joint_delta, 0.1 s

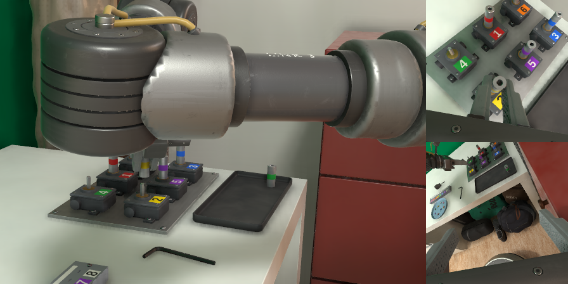R joints 97 18 -59 105 -65 17 -59, 452 77 1020, -8 81 -59, 93 -16 -34, 110. L joints 88 122 -80 126 -61 -13 -64, 293 671 818, 59 27 -76, 42 -91 0, 15. Torso joints 514. Camera -583 427 1098, 95 15 -26, 16 -99 3

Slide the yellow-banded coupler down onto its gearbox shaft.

L503504485497512495491485
